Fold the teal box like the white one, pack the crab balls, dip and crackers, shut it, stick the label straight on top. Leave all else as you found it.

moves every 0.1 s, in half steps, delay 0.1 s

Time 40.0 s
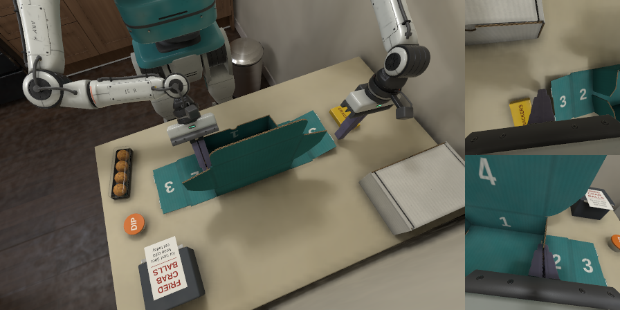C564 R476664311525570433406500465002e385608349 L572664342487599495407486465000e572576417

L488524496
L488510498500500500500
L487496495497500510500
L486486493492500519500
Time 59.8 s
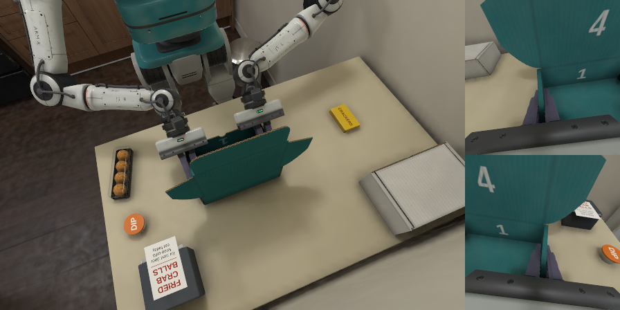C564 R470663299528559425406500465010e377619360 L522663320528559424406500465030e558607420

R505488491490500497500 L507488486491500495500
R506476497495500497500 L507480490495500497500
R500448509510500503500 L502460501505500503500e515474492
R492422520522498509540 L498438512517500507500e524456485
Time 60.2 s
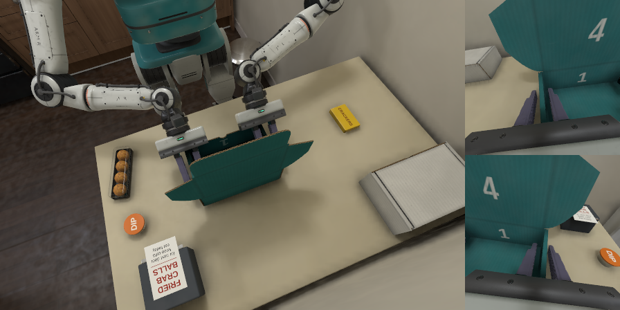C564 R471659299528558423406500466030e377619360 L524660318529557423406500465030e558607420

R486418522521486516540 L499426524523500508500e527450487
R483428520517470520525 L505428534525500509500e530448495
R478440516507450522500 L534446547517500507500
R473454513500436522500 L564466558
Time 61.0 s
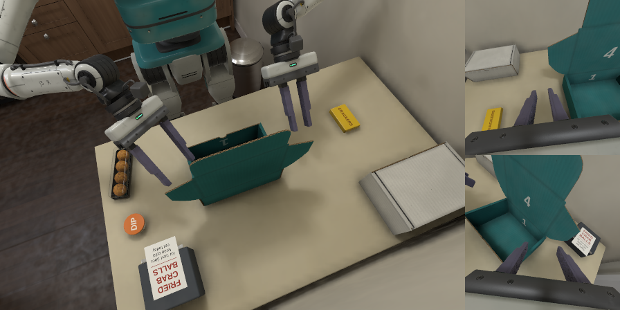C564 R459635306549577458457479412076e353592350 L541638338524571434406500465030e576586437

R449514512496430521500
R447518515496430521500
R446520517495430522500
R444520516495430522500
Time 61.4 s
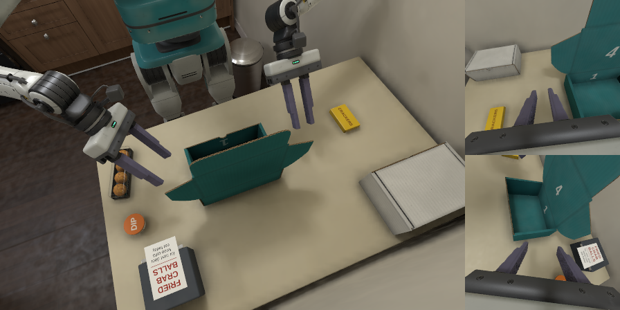C564 R448639309552584482511473404076e344584352 L541639338525571434406500465030e576586437

R441522514495430522500
R441522514495430522500
R441522514495430522500
R439522513493428521500
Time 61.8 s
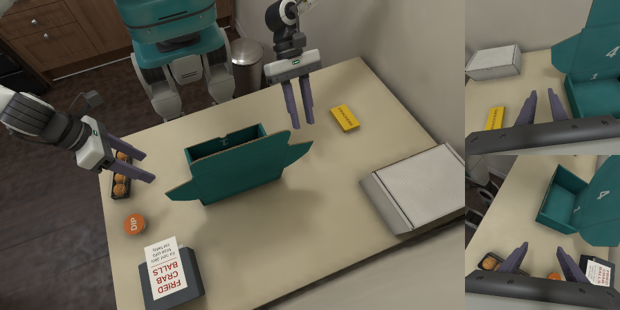C564 R434643312541591504561476424076e344581351 L541639338525571434406500465030e576586437

R438520510493428521500e515488485
R436520510495430522500
R435520507495432522500
R435520507495430522500
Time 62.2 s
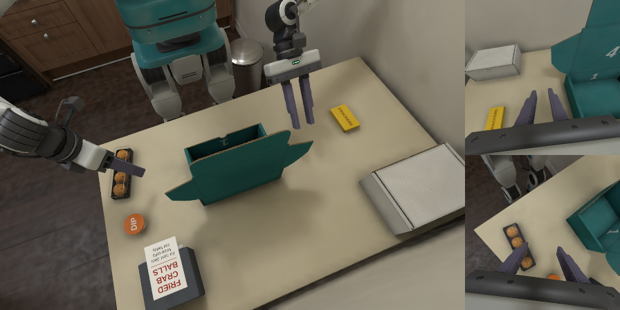C564 R420648314519597517594487468076e347580348 L541639338525571434406500465030e576586437

R434518506493430521500
R439516504494436520500
R463510501498460512500
hold
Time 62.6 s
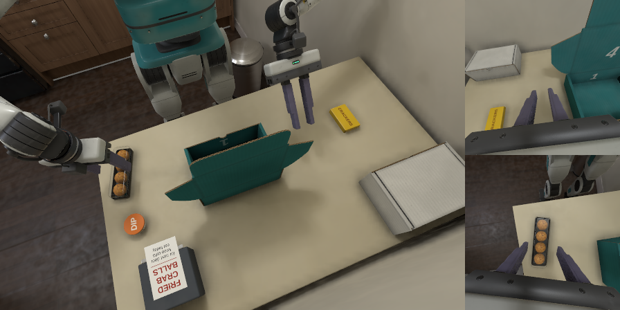C564 R409651315499598518599499511076e349579347 L541639338525571434406500465030e576586437

R500500500499498502500
hold
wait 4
R501502503
hold
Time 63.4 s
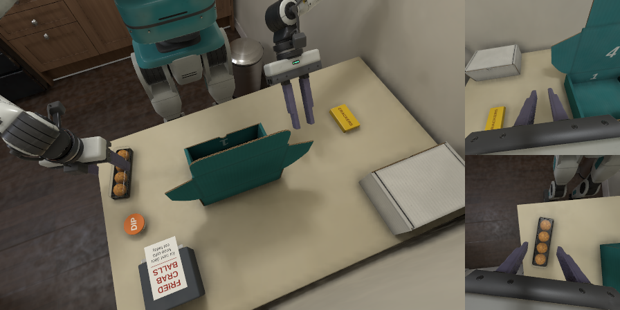C564 R409651315498598517599500512076e349579347 L541639338525571434406500465030e576586437

hold
hold
R498536508500502500500
R496572516500504500500
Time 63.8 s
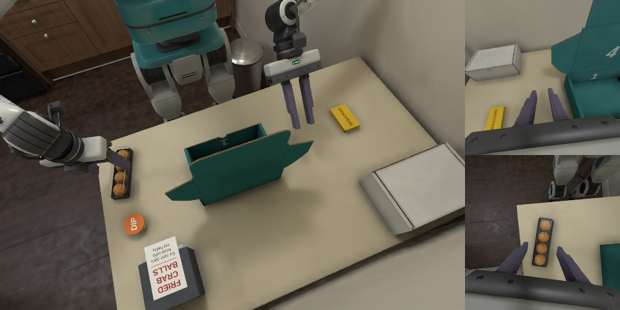C564 R409654316498598517599500512076e349580347 L541639338525571434406500465030e576586437

R496574516
R499554511500502500471
R500530504
hold
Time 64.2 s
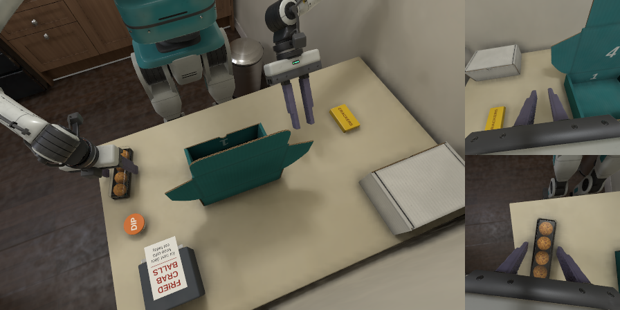C564 R408666319498598518600500510068e349585349 L541639338525571434406500465030e576586437

R500500500
Re498492499
hold
R502492501500502500497
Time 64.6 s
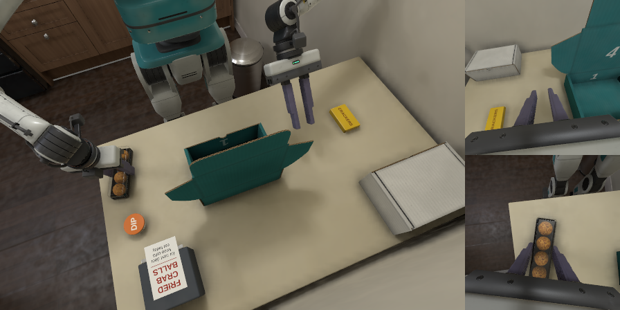C564 R408666319498598518600500510050e349584348 L541639338525571434406500465030e576586437

R507456504500508500500
R519420512498518499500
R541418533500530500500
R564436550502538501500
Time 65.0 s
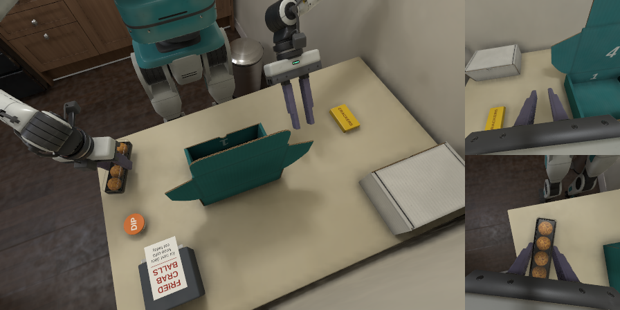C564 R413653322501599517600500496050e347580348 L541639338525571434406500465030e576586437

R582454550502544501500
R595464543501546498500
R604472530501546498500e561506469
R611478517500548500500e574506467
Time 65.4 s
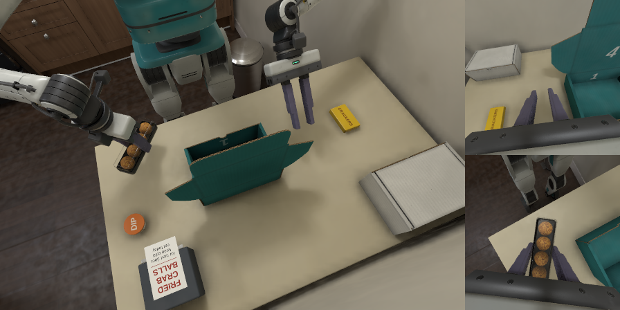C564 R433645331506599516593500463050e357581343 L541639338525571434406500465030e576586437

R613482512500548500500e582504468
R613482512501548498500
R612482511501548498500
R611484508500546500500
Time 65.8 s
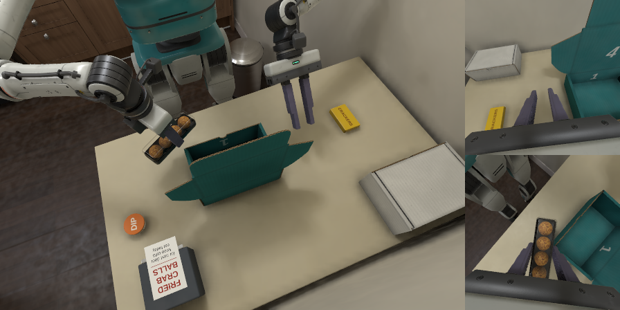C564 R458641334512598513574501432050e376582337 L541639338525571434406500465030e576586437

R610490497498546499500
R609498482498548499500
R605510467498548499500
R596518460498544499500
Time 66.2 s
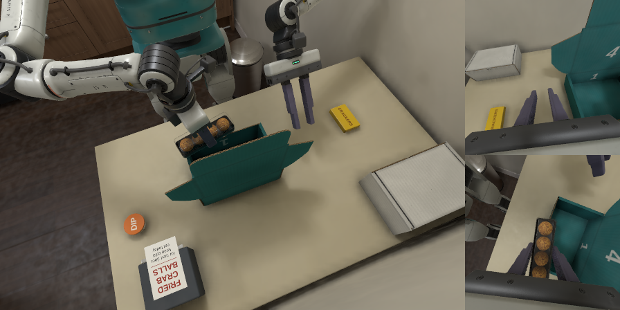C564 R479640332514599509549501413050e392583336 L541639338525571434406500465030e576586437

R558512472499526497500
R518504487499510497500
hold
hold
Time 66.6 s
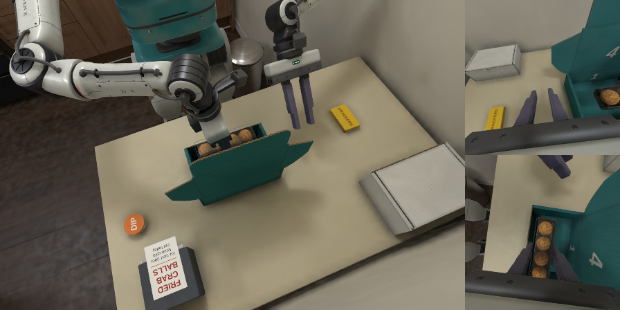C564 R489642327517598506534500406050e405583338 L541639338525571434406500465030e576586437

hold
hold
R500536496
R499572493
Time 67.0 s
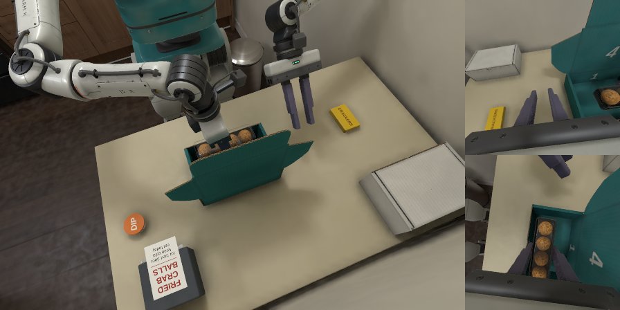C564 R489645326516598506534500406050e405584338 L541639338525571434406500465030e576586437

R500588496e501532512
R499580497
R500564500
R500544500
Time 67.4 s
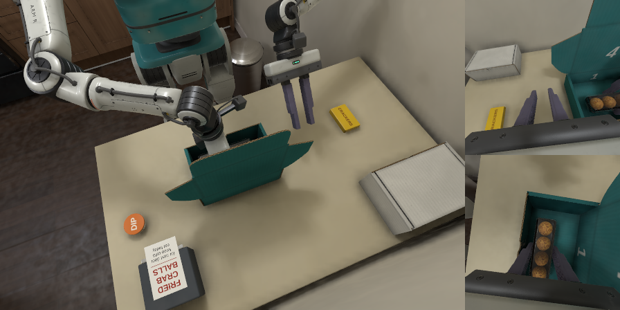C564 R489663326516598506534500406050e405591341 L541639338525571434406500465030e576586437

R500520500
R500506500500502500510
R500500500500502500508
hold
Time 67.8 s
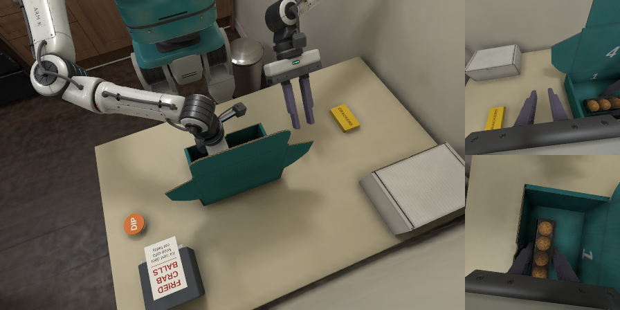C564 R489666326516598506534500406051e406592341 L541639338525571434406500465030e576586437

hold
R499492497
R499452497
R500408500
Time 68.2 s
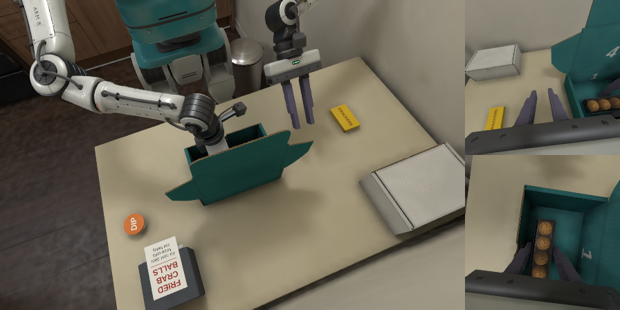C564 R489661326517598506534500406058e405591341 L541639338525571434406500465030e576586437

R497390501
R489400494500506500523
R459436474498528495500e446474483
R427474450496552491500e404494488
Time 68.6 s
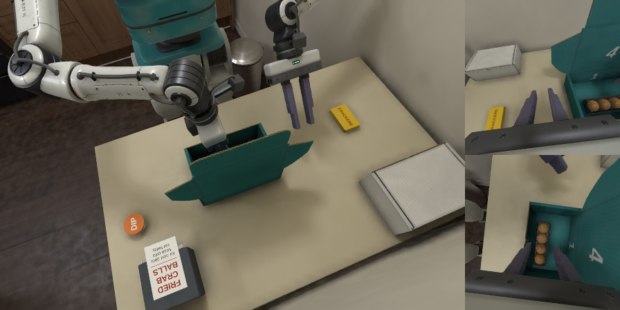C564 R485641323519598503525498403058e399583337 L541639338525571434406500465030e576586437

R407494440495564488500
R402498437496568487500
R403502436496568487500
R401506435495568488500
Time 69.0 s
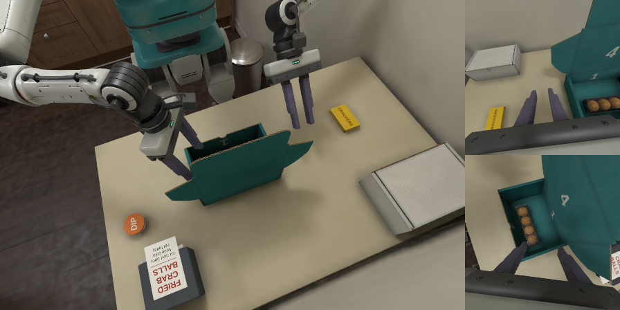C564 R467640311526596490481495402081e380584337 L541639338525571434406500465030e576586437

R400516436495568488500
R402526437493568487500
R404532438493568487500e431508532
R402534437493568487500e441504530
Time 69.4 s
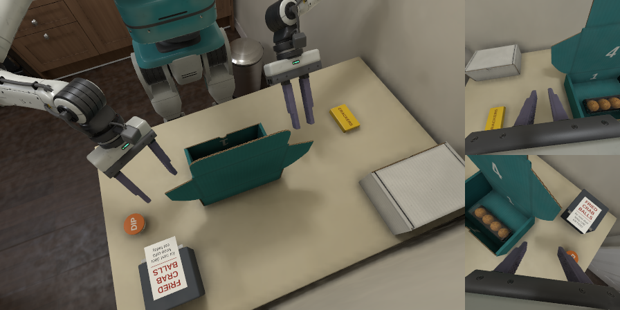C564 R443645296524592469429495430081e357587345 L541639338525571434406500465030e576586437

R401536439495568488500
R407532445495564488500
R442520465497540494500
R480506487
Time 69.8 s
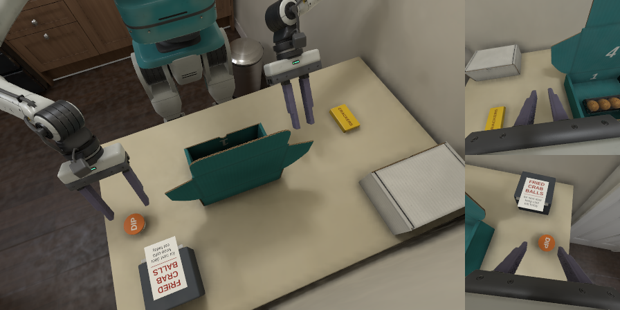C564 R424651285515589458406500466081e349589351 L541639338525571434406500465030e576586437

hold
hold
hold
hold
R507534486
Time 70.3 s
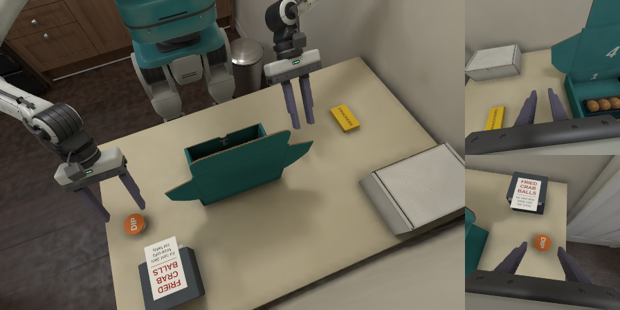C564 R424651284515589457406500466081e349589351 L541639338525571434406500465030e576586437

R513566471
R512568468
R508550477498500499500
R504526488
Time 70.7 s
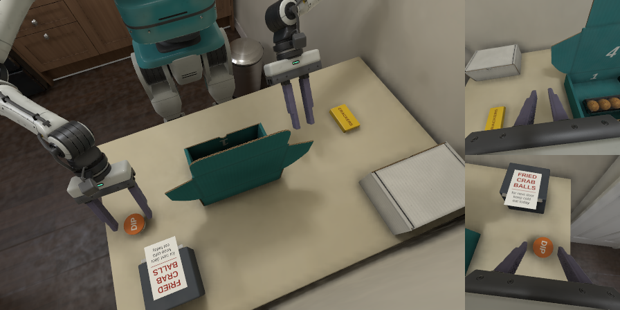C564 R426663279515589458406500466081e355594350 L541639338525571434406500465030e576586437

hold
hold
R500500500500500500471
hold
hold
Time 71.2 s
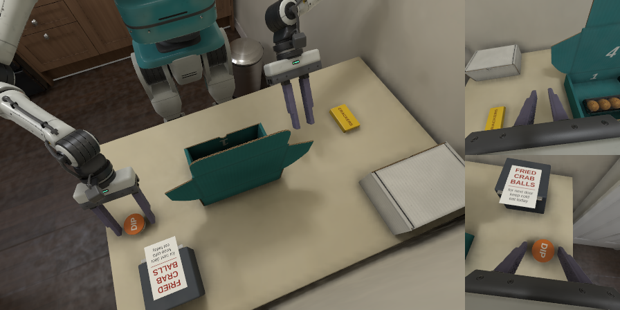C564 R427665278515589457406500466081e355595350 L541639338525571434406500465030e576586437

hold
hold
hold
R500494500
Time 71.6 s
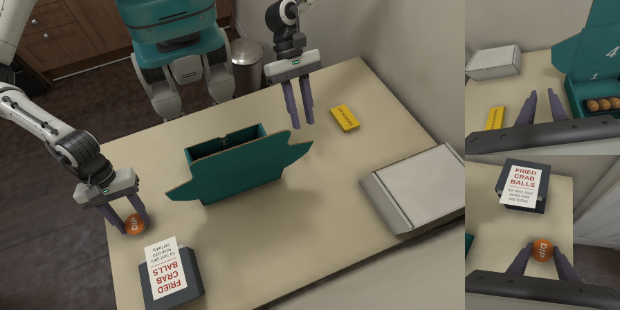C564 R427665278515589457406500466054e355595350 L541639338525571434406500465030e576586437

R504458505
R512422511
R532418530e503472486
R552432547e516482483
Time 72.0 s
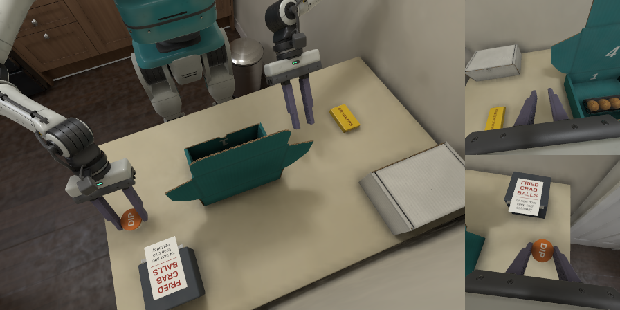C564 R430652281515589457406500466054e355591348 L541639338525571434406500465030e576586437

R564442558e528492481
R567446562e538496479
R570450561e545496478
R574458557
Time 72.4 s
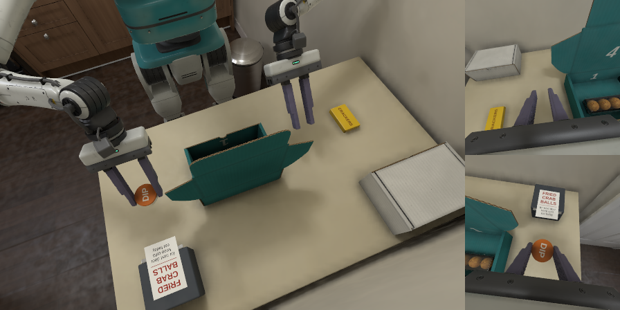C564 R445640294515589457406500466054e362589344 L541639338525571434406500465030e576586437

R582476545
R591494534
R597508522
R603516515
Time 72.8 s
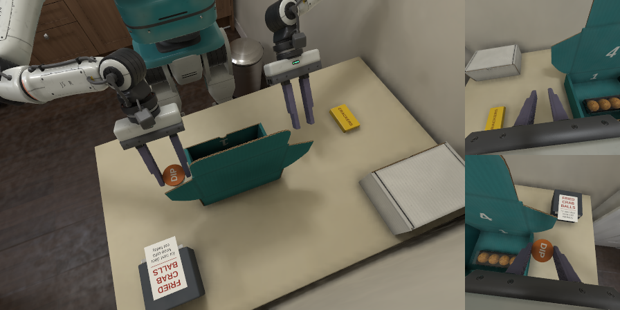C564 R464637302515589457406500466054e381591340 L541639338525571434406500465030e576586437

R605520515e598504497
R597518513
R559510508
R521502504
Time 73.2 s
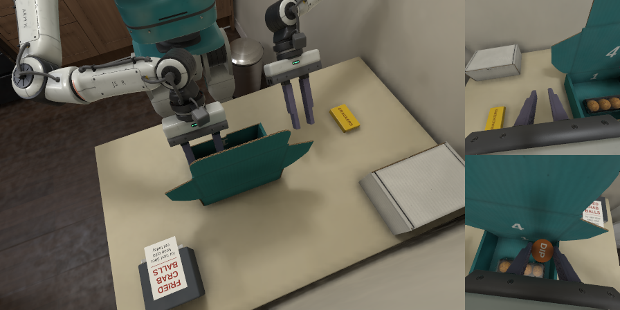C564 R483641305515589457406499466054e399592340 L541639338525571434406500465030e576586437

hold
hold
hold
hold
R501538498 L527510514512528495540
